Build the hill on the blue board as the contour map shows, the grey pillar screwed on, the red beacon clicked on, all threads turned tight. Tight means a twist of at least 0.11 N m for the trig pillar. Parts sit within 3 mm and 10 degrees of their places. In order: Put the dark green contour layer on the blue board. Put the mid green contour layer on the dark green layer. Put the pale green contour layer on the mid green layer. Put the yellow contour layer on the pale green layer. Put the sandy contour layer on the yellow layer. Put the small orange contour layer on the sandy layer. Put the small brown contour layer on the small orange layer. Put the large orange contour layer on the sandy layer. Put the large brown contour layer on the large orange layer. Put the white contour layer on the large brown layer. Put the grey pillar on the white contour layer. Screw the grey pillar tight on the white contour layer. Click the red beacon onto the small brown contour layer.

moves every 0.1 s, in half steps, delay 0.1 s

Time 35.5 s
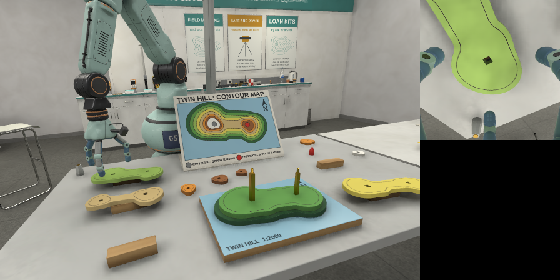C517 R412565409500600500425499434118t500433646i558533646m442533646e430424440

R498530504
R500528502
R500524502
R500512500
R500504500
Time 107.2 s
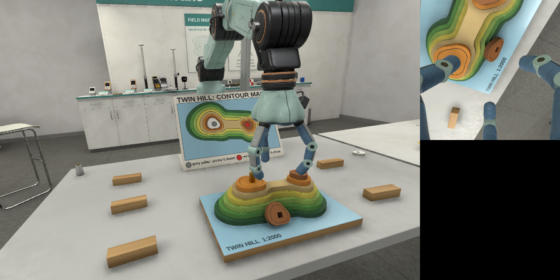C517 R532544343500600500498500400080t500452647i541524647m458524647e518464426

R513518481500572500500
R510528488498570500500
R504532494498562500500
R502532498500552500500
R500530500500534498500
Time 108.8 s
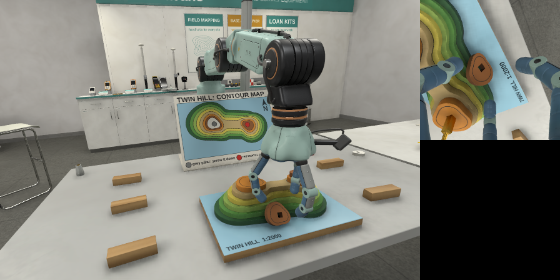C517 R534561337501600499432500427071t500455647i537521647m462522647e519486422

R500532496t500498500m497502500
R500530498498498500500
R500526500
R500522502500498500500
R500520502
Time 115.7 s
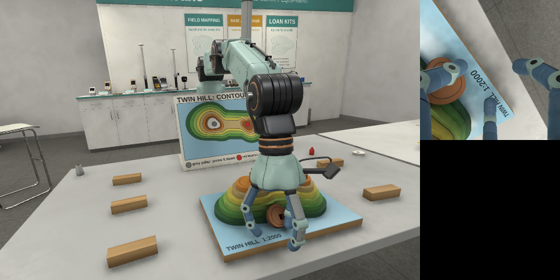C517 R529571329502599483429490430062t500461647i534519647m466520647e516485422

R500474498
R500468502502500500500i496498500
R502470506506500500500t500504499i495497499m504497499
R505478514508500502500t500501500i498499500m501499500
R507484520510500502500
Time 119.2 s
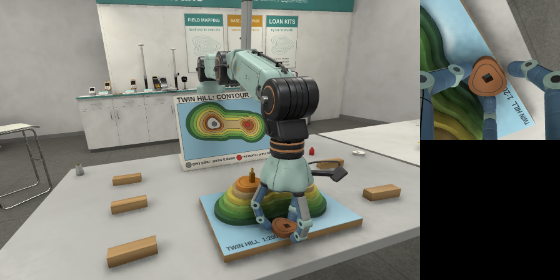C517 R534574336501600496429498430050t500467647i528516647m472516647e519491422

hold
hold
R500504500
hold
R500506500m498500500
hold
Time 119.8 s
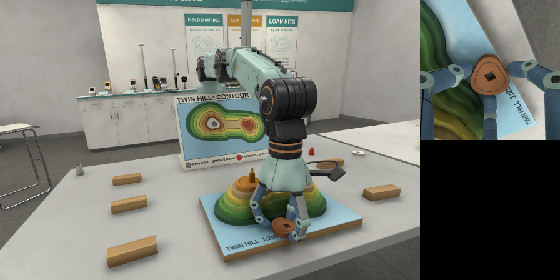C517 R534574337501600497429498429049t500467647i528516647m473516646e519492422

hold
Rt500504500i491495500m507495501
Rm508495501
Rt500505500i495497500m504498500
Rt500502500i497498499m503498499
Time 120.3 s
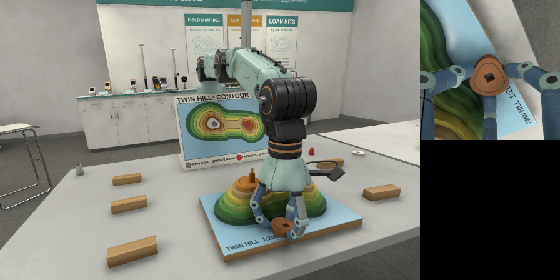C517 R533574337501600497429498429042t500470647i524514647m475515647e519492422

R502502500t500507498i491495496m509495496
R502494500t500512495i484491492m516491493
R502484500502500500500t500513495i483490492m518490493
R500476500m517490493
R498476504504500500500
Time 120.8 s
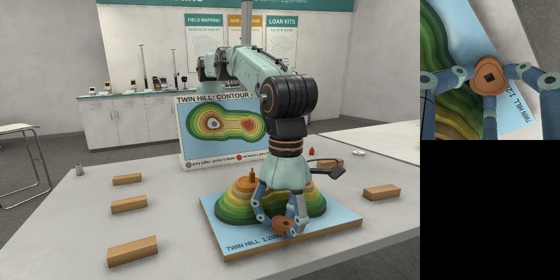C517 R534572337501600498429499429040t500471646i523513646m475514646e519490422

R498472506504500500500
R498482508
R498490504
hold
hold
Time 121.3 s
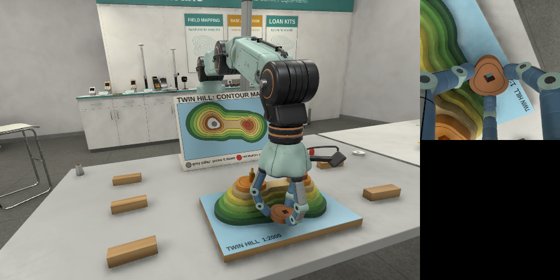C517 R533567338501600500429500429040t500471646i523513646m475514646e519486422

hold
hold
hold
R500502500
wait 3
R498482502
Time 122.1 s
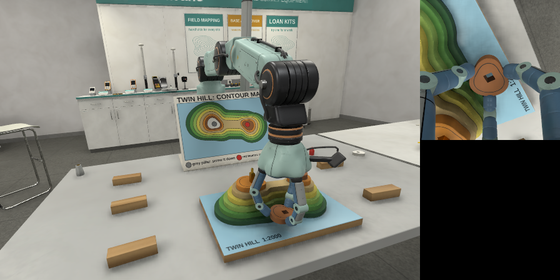C517 R533567338501600500429500429040t500471646i523513646m475514646e519486422

R496458504
R492430508500498500500
R485414519
R467412537500498500500
R450418558498496500500
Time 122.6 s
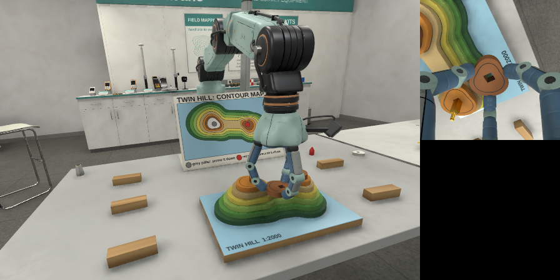C517 R529549343501600499430500428040t500471646i523513646m475514646e516462426

R441438570498496500500
R441464572500496500500
R452484558
R467494537
R483500519
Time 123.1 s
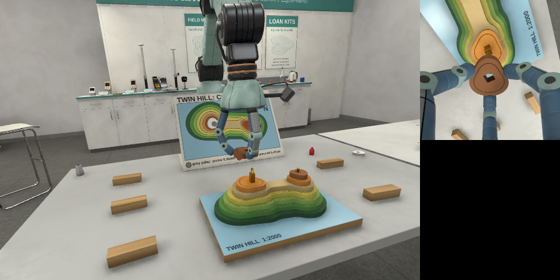C517 R516540359501600497432499426040t500471646i523513646m475514646e509437438

hold
hold
hold
R510508496
R518516489
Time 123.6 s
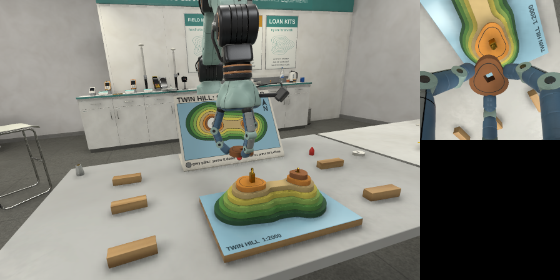C517 R516540359501600498432499426040t500471646i523513646m475514646e510437437

R522522487
R520522487
R512520492
R506518496
R504518500498498500500
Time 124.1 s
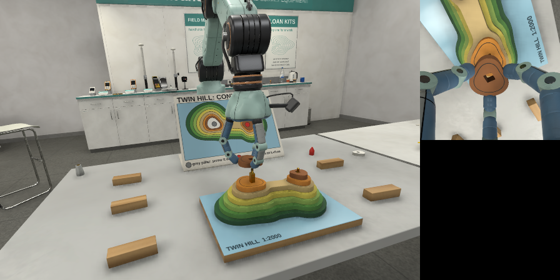C517 R520546357501600498432499426040t500471646i523513646m475514646e512442434

R502516500
R500516500500500500500
R500516500
R500510500
hold
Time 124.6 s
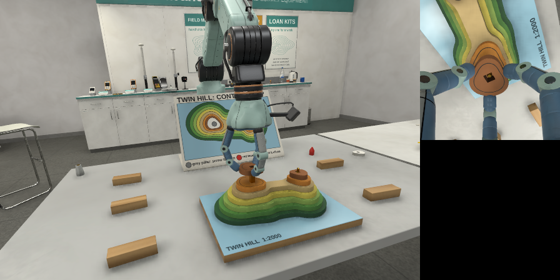C517 R520550357501600498433499426040t500471646i523513646m475514646e512444433

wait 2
R498502498
R498508498502500502500
R500512500504500502500
Rt500513495m517492493
hold
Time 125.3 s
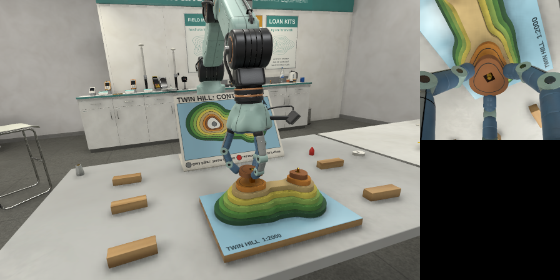C517 R520552357500600500433500426040t500471646i523513646m476514646e512446432

R500500500
hold
R500502500
R500510500
R500518500
R500520500
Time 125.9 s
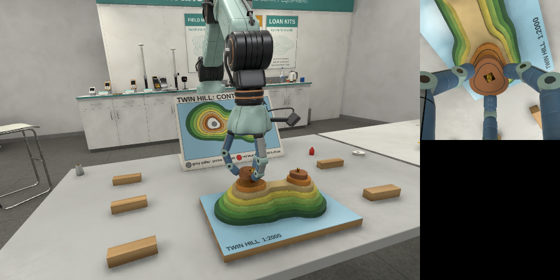C517 R520553357500600500433500426040t500471646i523513646m476514646e512447432

R500518500
R500512500
hold
hold
Rt500506498i491495497m508495497
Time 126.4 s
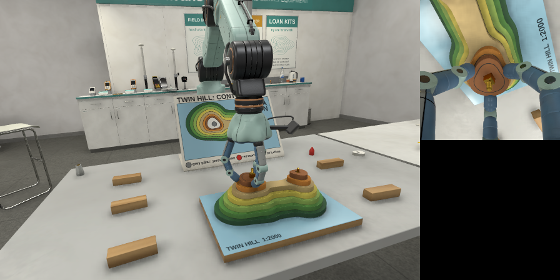C517 R520556357500600499433500426040t500471646i523513646m476514646e512448431

Rt500499500i499500500m501500500
Rt500498500i502501500m498501500
Rt500496500i504502500m497502500
Rt500494500i507504500m495503500
Ri506504500m494504500
Rt500498500
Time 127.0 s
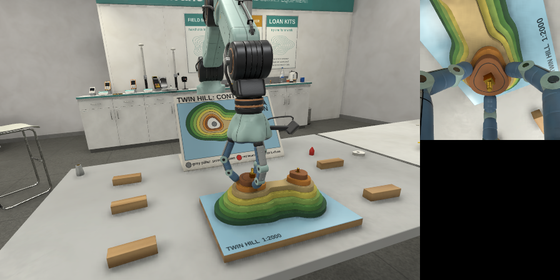C517 R520556357500600500433500426051t500465646i529516647m472516646e512448431

Ri501501500m498501500
R504490504
R514472509
R537460525500490500500
R568462545500470500500
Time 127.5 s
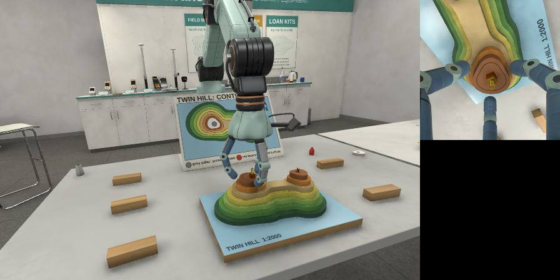C517 R522552358500600499433499425056t500464646i531518647m469518646e514444434

R590472563500450500500
R605484572500438500500
R607492574502430502500
R609496576502422502500
R607496574502418500500
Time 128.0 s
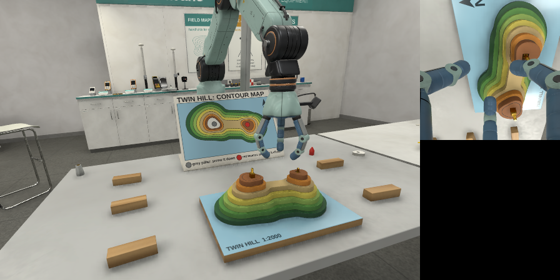C517 R548547376499600499482499402056t500464646i531518647m469518646e528432445

R609496574502414500500
R607498574502414500500
R605498572502412500500
R601500570502412500500
R601502568502412498500
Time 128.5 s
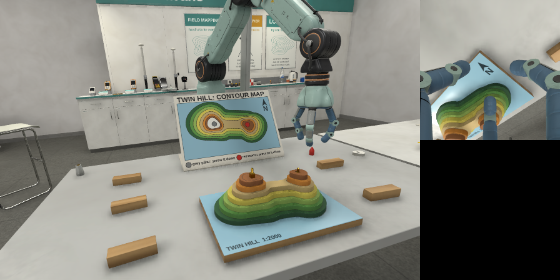C517 R578546396499600499560500420056t500464646i531518647m469518646e542429455

R601506568500412498500
R599508570500412500500
R601512570502412500500
R605518572502410500500
R605524572500412500500
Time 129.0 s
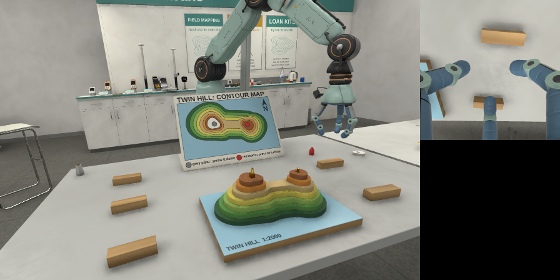C517 R605549416499600500600501493056t500464646i531518647m469518646e557433463

R605528572500416498500
R603532572500420498500
R605538572500424498500
R599544568500432500500
R588554563500442500500
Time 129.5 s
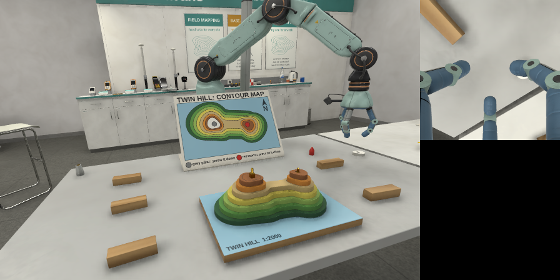C517 R634557435499600500577501564056t500464646i531518647m469518646e574447472

R566554546502458498500
R537550525502476498500
R516534509500490498500
R504514502
hold
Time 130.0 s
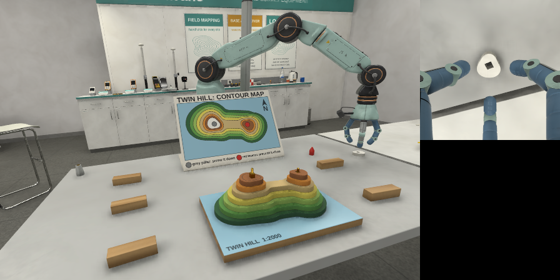C517 R647569444499600500556500583056t500464646i531518647m469518646e581458474

hold
hold
R502512498
R502526498500502500500
R502532498
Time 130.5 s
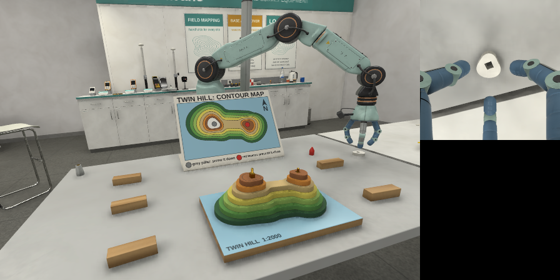C517 R647571444500600500556500583056t500464646i531518647m469518646e582460474

R502530498500502498500
R500528500
R500522500
R500512500
R500506500
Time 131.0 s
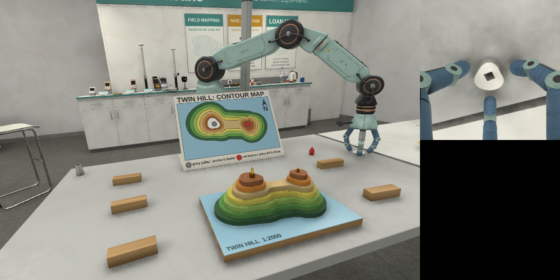C517 R647578444500600500557500582056t500464646i531518647m469518646e583464473

hold
hold
Rt500505500i495497500m505497500
Rt500511500i489494500m510494500
Rt500511500i489494500m510494500
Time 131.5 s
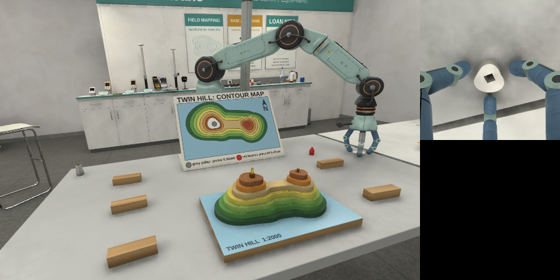C517 R647579444500600500557500582046t500469646i527515647m473516646e583464473

Rt500511500i489494500m510494500
Rt500501500i497498499m502499500
Rt500506497i491495495m508495496
Rt500512495i484491491m516491492
Rt500516493i481489489m520489489
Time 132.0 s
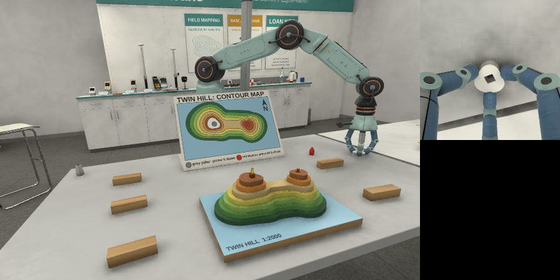C517 R647579444500600500557500582030t500477646i519511646m479511646e583464473

R498496500
R496482498
R492462492500502500500m518489490
R473444481500512500500
R451432470500526502500i482489491
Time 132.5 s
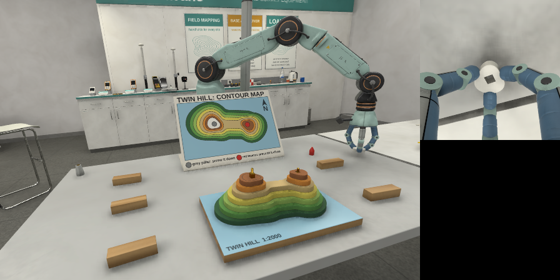C517 R644571442501600500560500580029t500477646i519511646m480511646e580457473

R430430459500542502500
R416436447500554500500
R408442442502564500500
R404450440502568502500
R402454438500574502500
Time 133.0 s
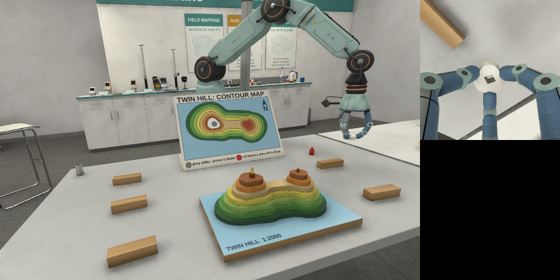C517 R621554428501600500592499539029t500477646i519511646m480511646e564438467

R401458436500578502500
R402464438502580502500
R399468436502582502500
R399474436500582502500
R400482438500584502500
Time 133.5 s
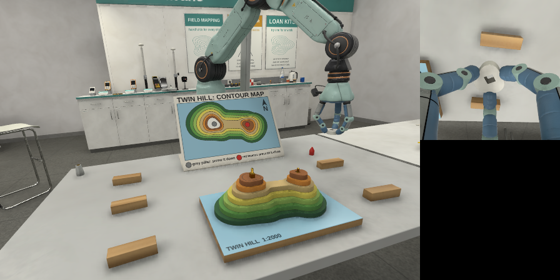C517 R594545410500600500593500464029t500477646i519511646m480511646e548428461

R402490438500584500500
R399496436500584500500
R397498436500584502500
R397498436500582502500
R397500434500580502500
